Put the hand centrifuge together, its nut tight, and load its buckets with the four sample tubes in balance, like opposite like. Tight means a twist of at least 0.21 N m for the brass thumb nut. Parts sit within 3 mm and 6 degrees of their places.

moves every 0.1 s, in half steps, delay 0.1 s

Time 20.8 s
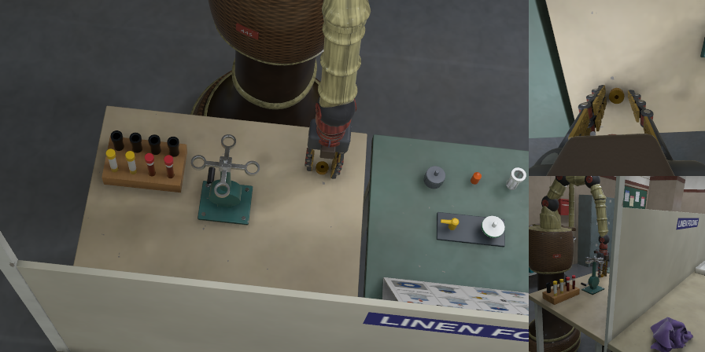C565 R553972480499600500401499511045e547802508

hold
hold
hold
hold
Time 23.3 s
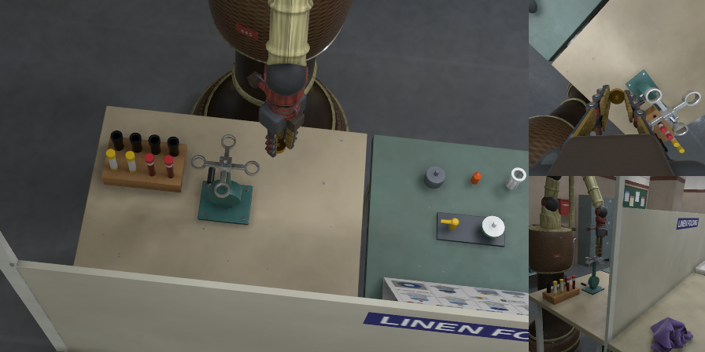C565 R523921467501600500433500426028e525767529

R436452479500464503500
R436456479498464501500
R435460477500462500500
R434464476501464502500
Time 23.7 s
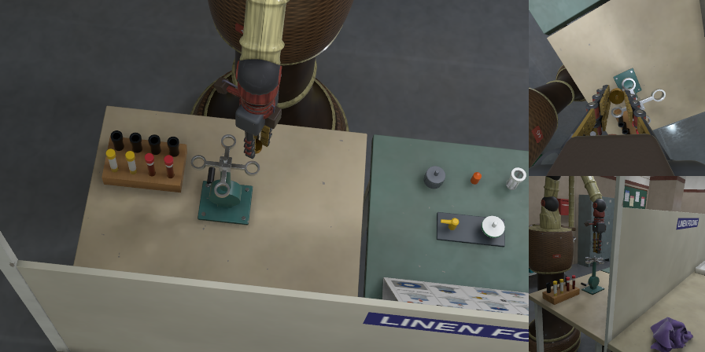C565 R510912462501600500455500411028e519764532

R437472476501472502500
R445480480498480501500
R461496490498490501500
R479508498
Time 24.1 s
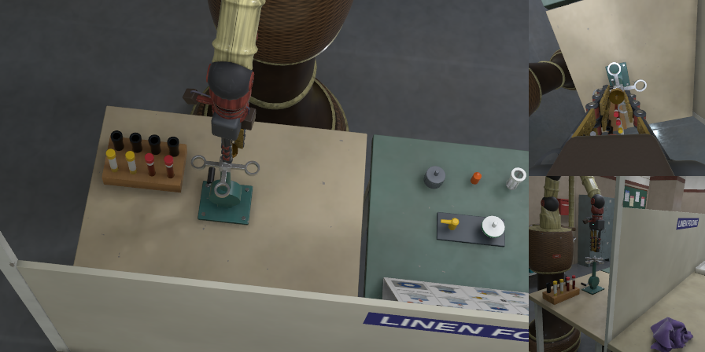C565 R497908457501600500473500404028e513764531

R493512500
R498510501
R500506503
hold
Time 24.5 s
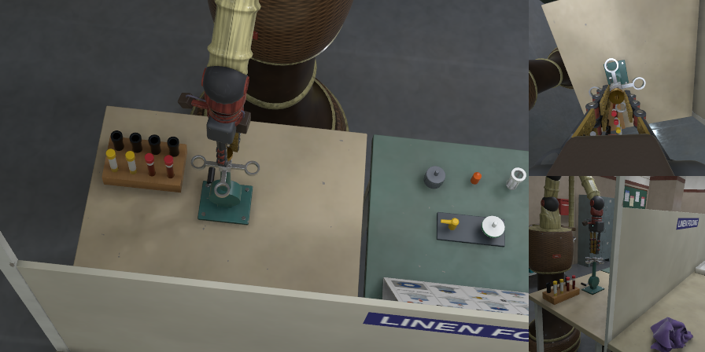C565 R496910457500600500473500404028e512766529

hold
hold
R500500503
R500504503
R500506503
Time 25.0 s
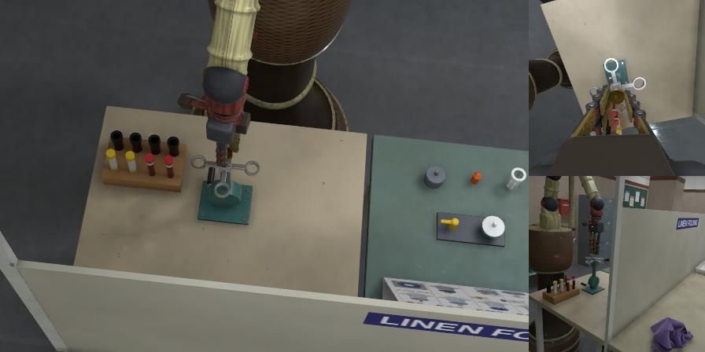C565 R496911457500600500473500404028e512766529

R500506503
R500506503
R501506504
R500506503
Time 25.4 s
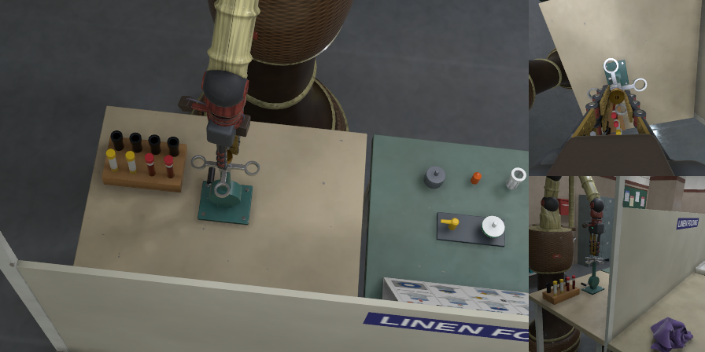C565 R496913457500600500473500404028e512767528

R498506504
R498508504
R500508503
R498504501
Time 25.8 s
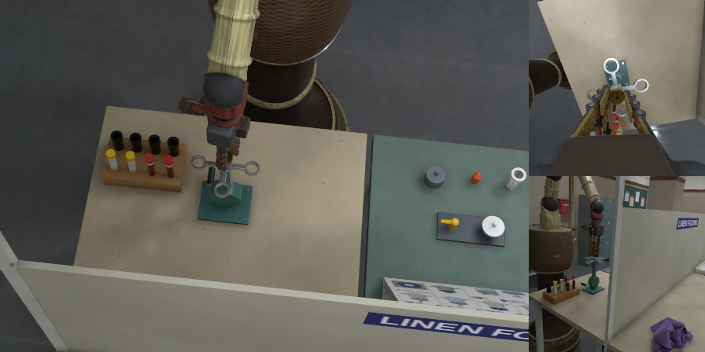C565 R496915457500600500473500404028e512768527

R500496503
hold
hold
hold
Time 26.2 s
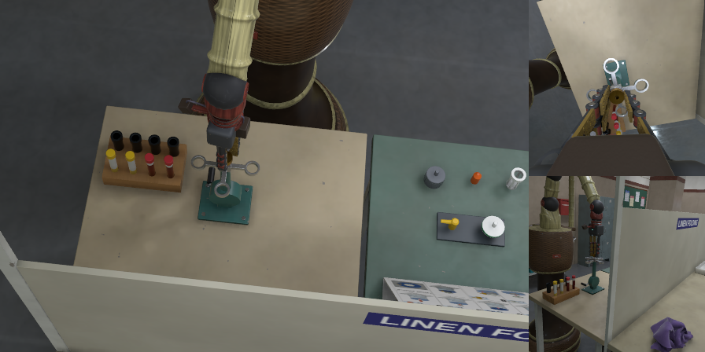C565 R496915457500600500473500404028e512768527

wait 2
R500496503500544500500
R500496503500588500500
R500496503500608500500
R500496503499608498500
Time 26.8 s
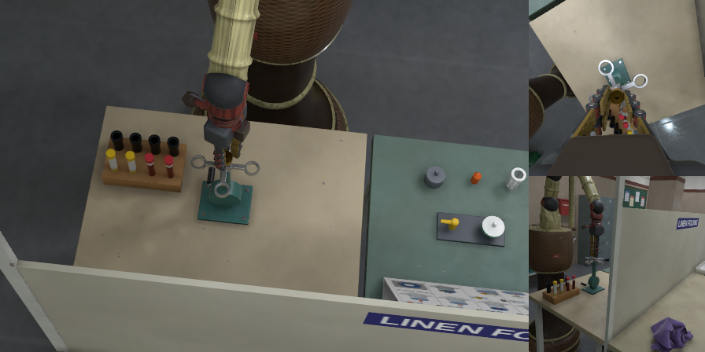C565 R496915457500600500437500422028e512768526

R498496504499610498500
R498496504500610500500
R500496503500610500500
R500496503499606498500
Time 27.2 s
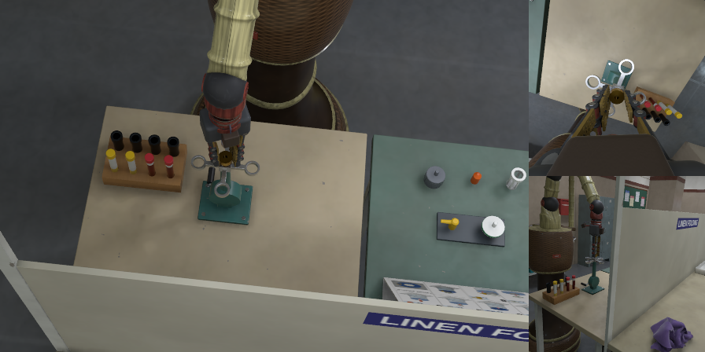C565 R496915457500600500401500489028e512768526

R500496503499580498500
R500496503500554500500
R500496503500540500500
R500496503499536498500
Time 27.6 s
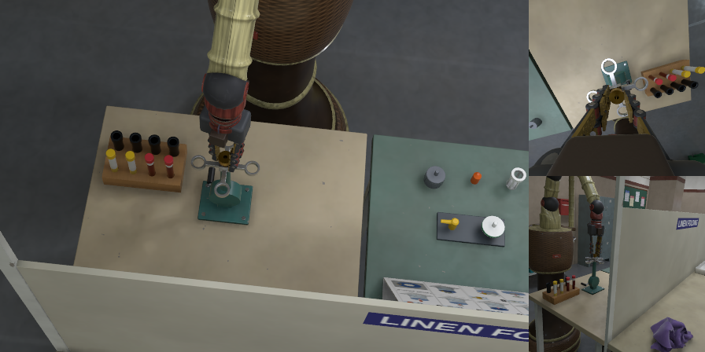C565 R496915457500600500408500538028e512768526

R498496504499536498500
R498496504500540500500
R500496503500566500500
R500498503499592498500
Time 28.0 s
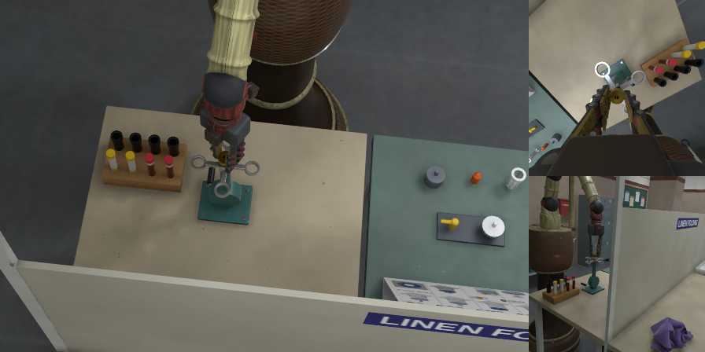C565 R496915457500600500425500566028e512768527

R500498503500606500500
R500498503500610500500
R500496503499610498500
R500496503499610498500
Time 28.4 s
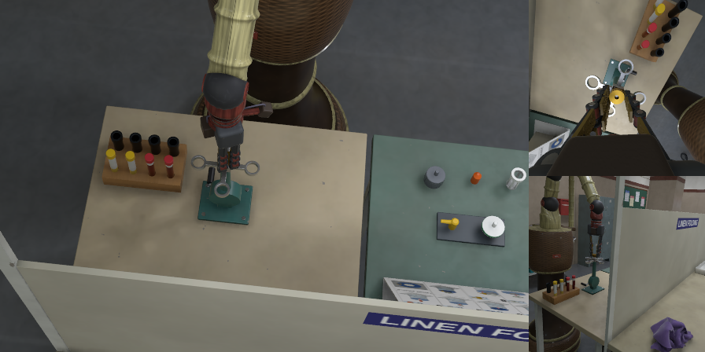C565 R496915457500600500492500600028e512768526

R500496503500610500500
R500496503500610500500
R500498503500610500500
R500498503500610500500
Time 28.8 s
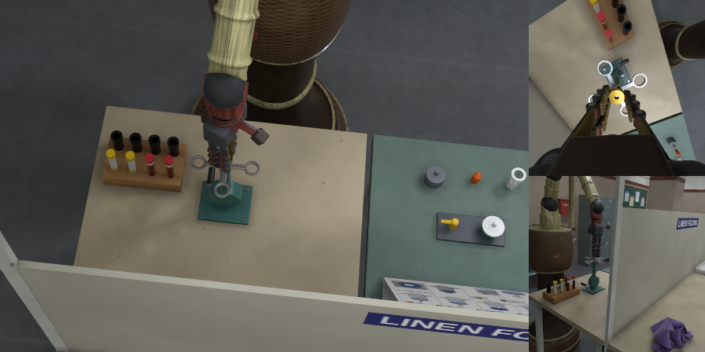C565 R496915457500600500557500582028e512768527

R500498503499610498500
R500498503499604498500
R500496503500566500500
R500496503500526500500
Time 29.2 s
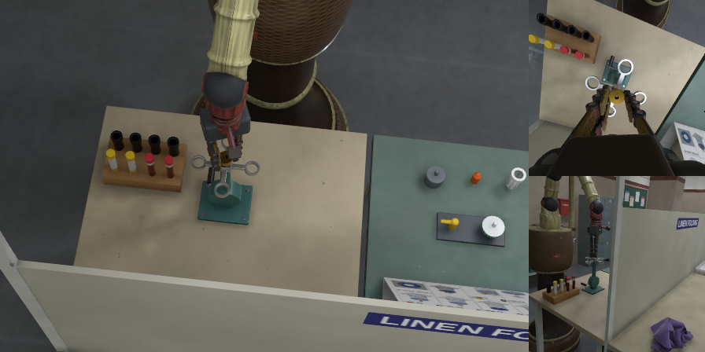C565 R496915457500600500598500518028e512768527

hold
hold
R500498503500500500510
hold
hold
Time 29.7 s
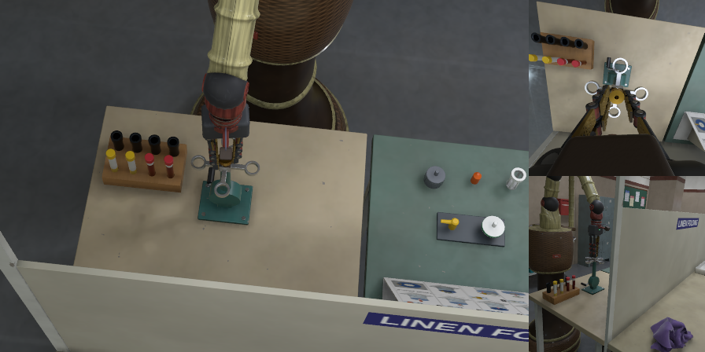C565 R496915457500600500600500507028e512768526

hold
hold
hold
R498494504500492500500
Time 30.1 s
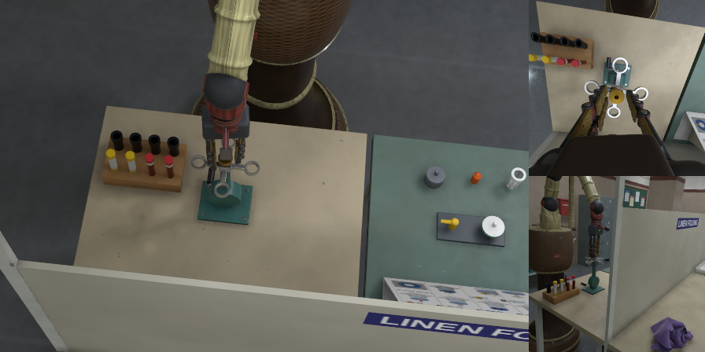C565 R496916457500600500600500507038e512768526

R498494504500454500500
R500492503500414500500
R500494503500392500500
R498496501500388500500
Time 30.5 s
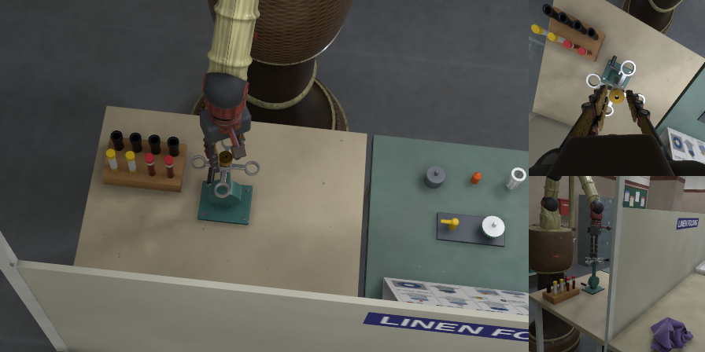C565 R496915457500600500589500546038e512768527

R498498504500388500500
R498496504500388500500
R500496503500386500500
R500496503500386500500
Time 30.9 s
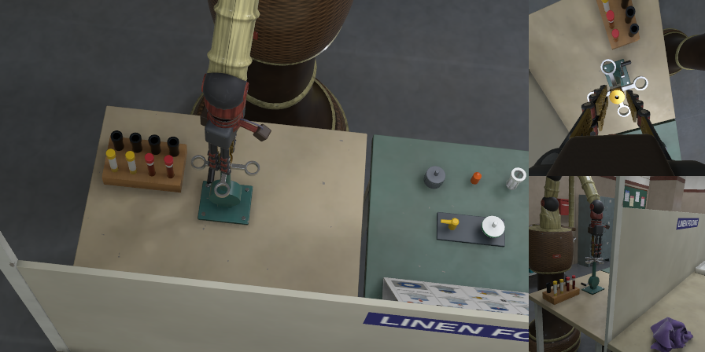C565 R495915457500600500528500596038e512768527

R500496503500388500500
R500496503500388500500
R500496503500388500500
R498498504500388500500
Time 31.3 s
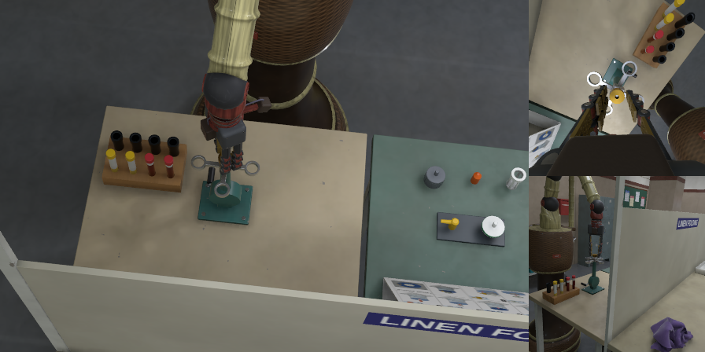C565 R496915457500600500449500586038e512768527

R498498504500388500500
R500498503500388500500
R500496503500386500500
R500496503500386500500
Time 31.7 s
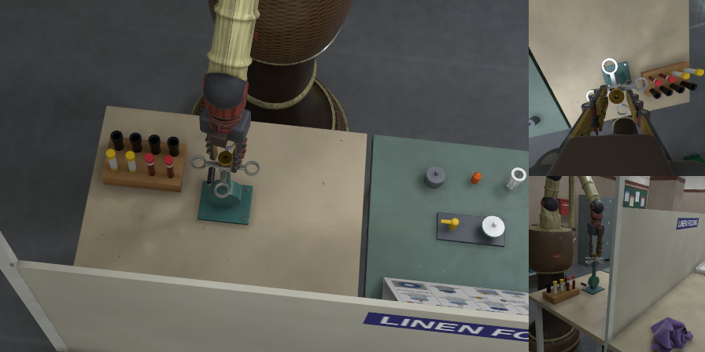C565 R496915457500600500402500522038e512768527

R500496503500388500500
R500496503500388500500
R500496503500388500500
R498496504498388501500
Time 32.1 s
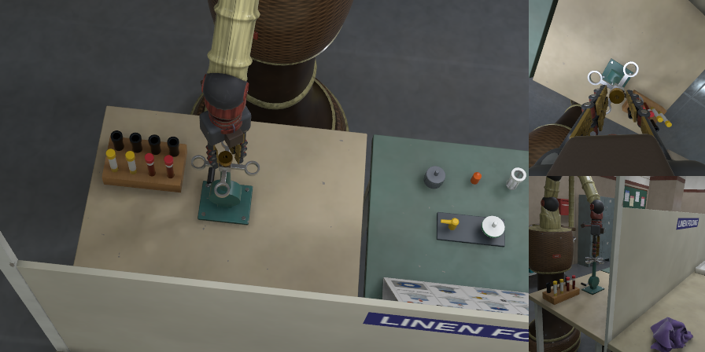C565 R496915457500600501423500436038e512768526

R498498504498388501500
R500496503500388500500
R500496503500388500500
R500496503500386500500
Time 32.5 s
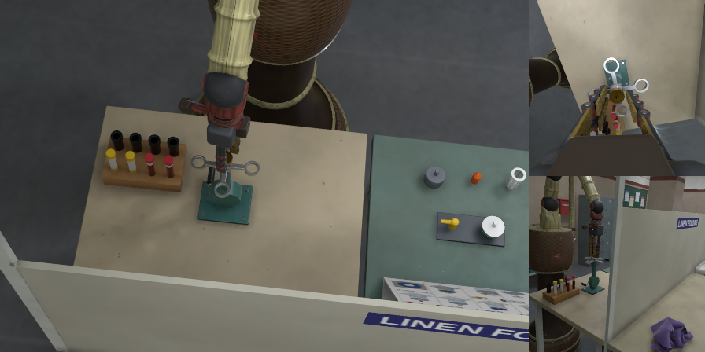C565 R496915457500600500483500401038e512768527

R499498506500386500500
R500496503500388500500
R500496503500388500500
R500496503500396500483
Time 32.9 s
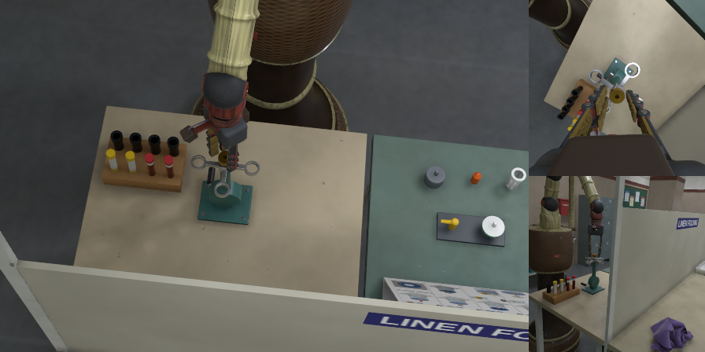C565 R495915457500600500561500420038e512768527

R500498503500432500500
hold
hold
hold
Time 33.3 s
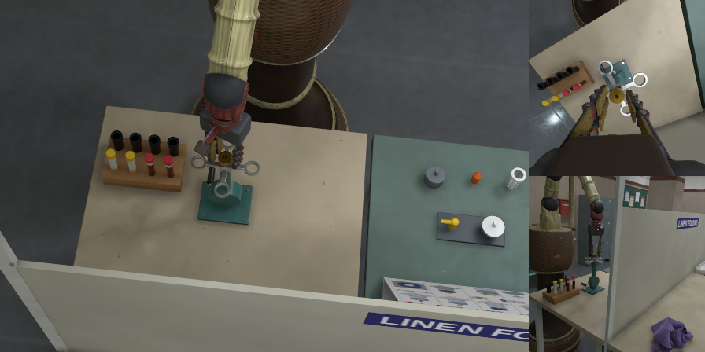C565 R496915457500600500587500451030e512768526

hold
hold
hold
R500496503499508498500
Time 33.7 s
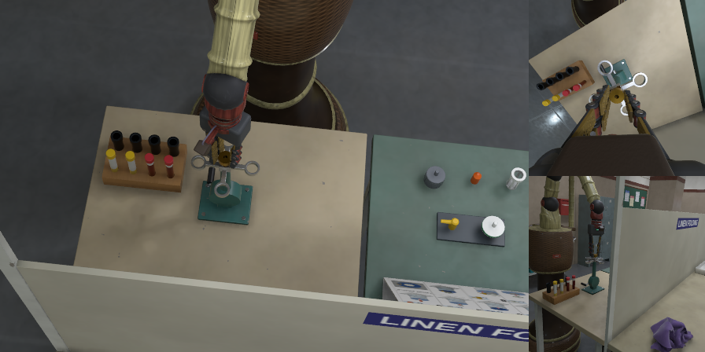C565 R496915457500600500587500450028e512768526

R500496503499544498500
R500496503500586500500
R500496503500608500500
R500496503500612500500
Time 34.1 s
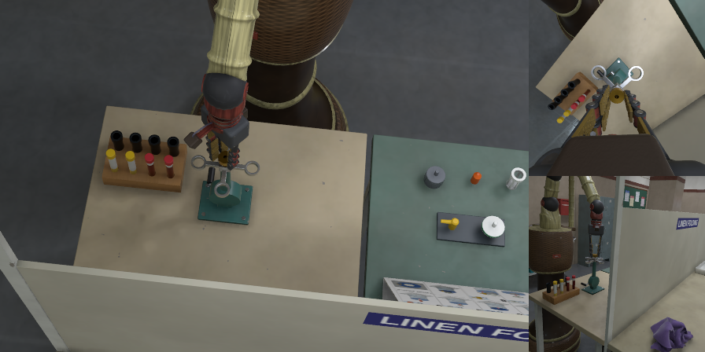C565 R495915457500600500560500420028e512768526

R500496503500612500500
R500496503500612500500
R500496503499614498500
R500496503499614498500
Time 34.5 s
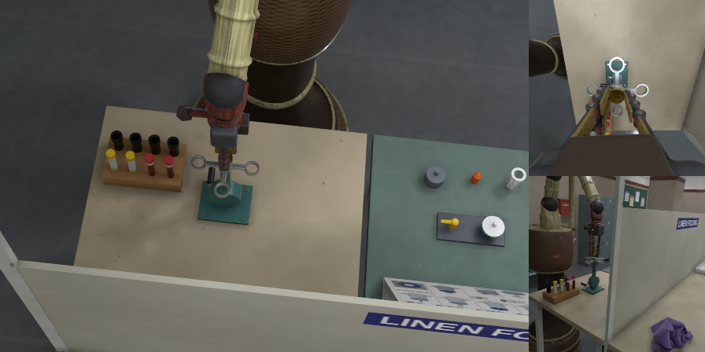C565 R495915457500600500483500401028e512768526

R500496503500612500500
R500496503500612500500
R500496503499614498500
R500496503499614498500
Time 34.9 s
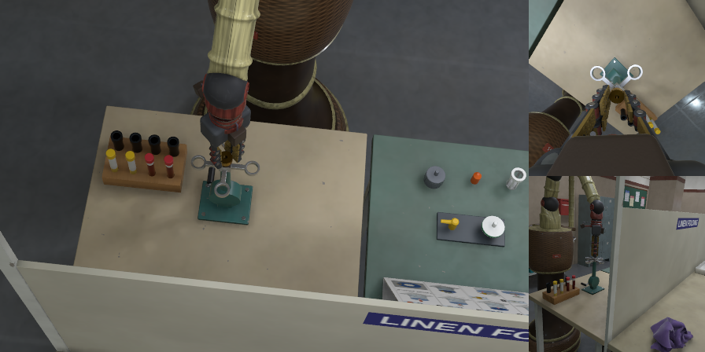C565 R496915457500600500417500445028e512768526

R498496501500612500500
R498496501500612500500
R498496501499612498500
R498496501497614500500
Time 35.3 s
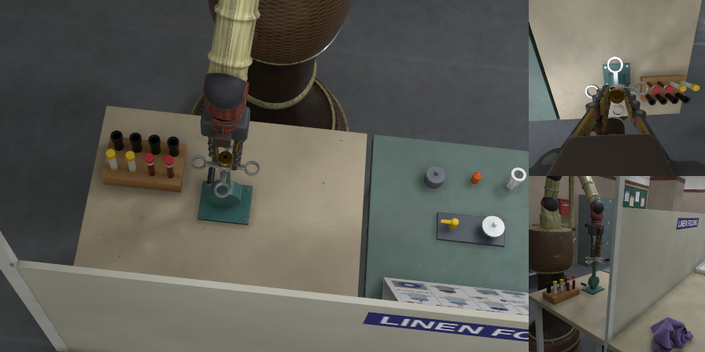C565 R496915457500600501403500523028e512768526

R498496501498614501500
R498496501500612500500
R498496501499612498500
R497496502498612501500
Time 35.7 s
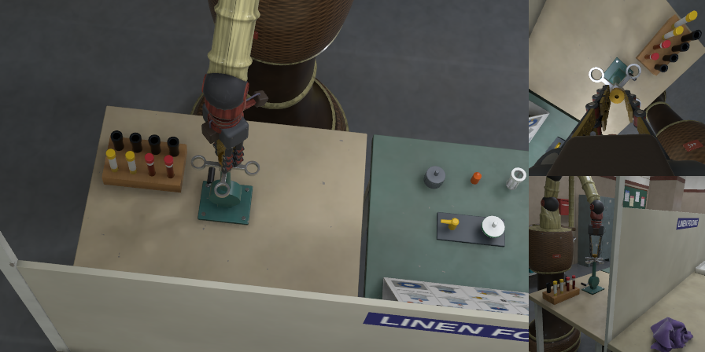C565 R496915457500600501449499586028e512768526

R497496502498614501500
R497496502498614501500
R497496502499612498500
R498496504500612500500
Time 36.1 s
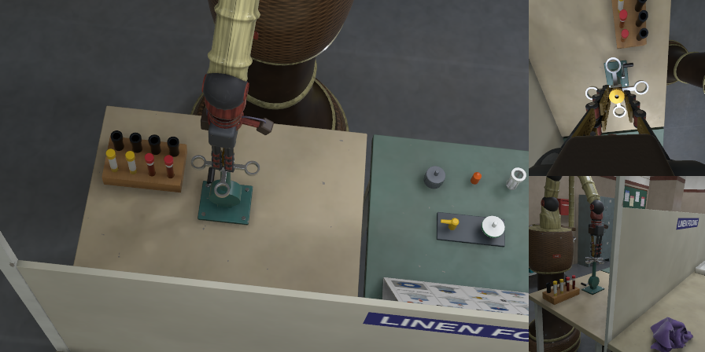C565 R496915457500600500538500593028e511768526

R498496504500612500500
R498496504500612500500
R498496504500614500500
R498496504500606500500
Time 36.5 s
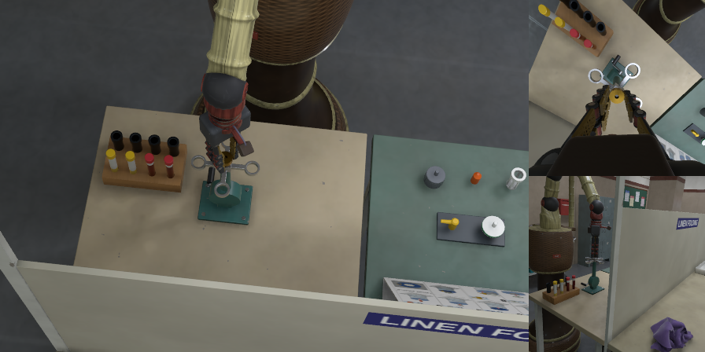C565 R496915457500600500589500545028e511768527

R498496504500568500500
hold
hold
hold
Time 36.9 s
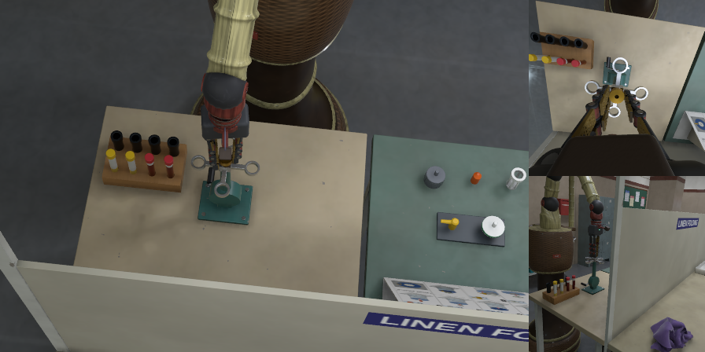C565 R496915457500600500600500506028e511768527

R498496504500500500510
hold
hold
hold
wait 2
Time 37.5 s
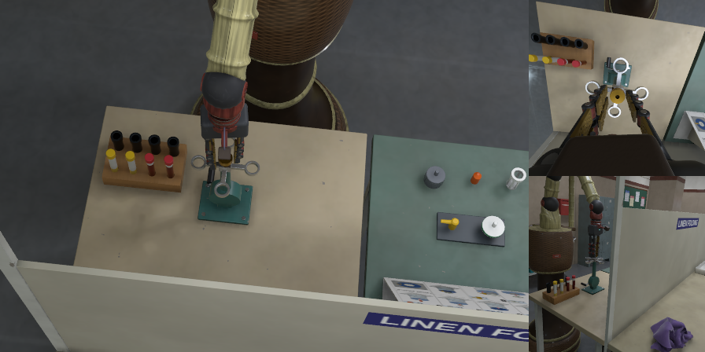C565 R495915457500600500600500506038e511768527

R501496502500474500500
R501496502500432500500
R500496503500400500500
R499498506498390501500
